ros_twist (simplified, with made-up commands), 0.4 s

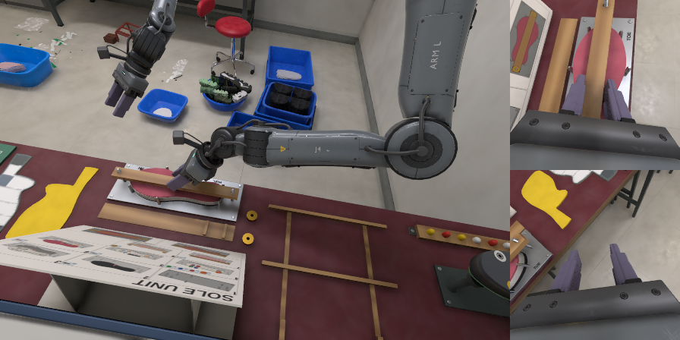R 482 -220 112, 70 0 -72, 0 -100 0, 47. L 460 75 63, 57 -38 -73, -73 -65 -22, 31. Base. Camera 580 458 646, -44 -39 -81, -76 64 10

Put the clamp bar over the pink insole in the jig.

right_twist: {linear: {x: 0.000, y: 0.000, z: 0.000}, angular: {x: 0.00, y: 0.00, z: 0.00}}
right_gripper: {position: 0.047}
left_twist: {linear: {x: 0.000, y: 0.000, z: -0.001}, angular: {x: 0.00, y: 0.00, z: 0.00}}
left_gripper: {position: 0.046}
cmd_vel: {linear: {x: 0.000, y: 0.000}, angular: {z: 0.000}}
